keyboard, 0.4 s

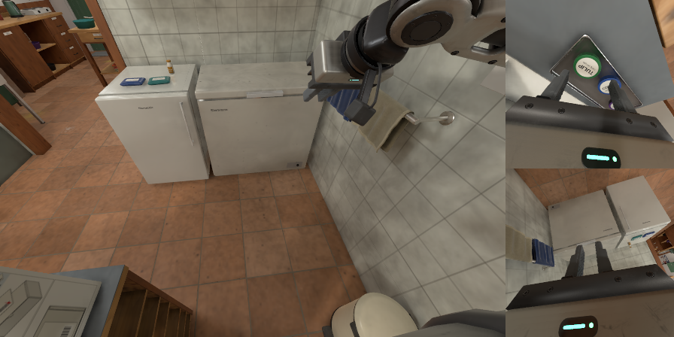R 127 167 369, -18 73 66, -98 -9 -17, 22. L -664 478 -123, 15 98 14, -67 -1 74, 74. Base. Head -10 46. Camera 540, 0 72 70, 100 0 0

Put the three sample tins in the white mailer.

L> d3 f27 s7 e1 x7
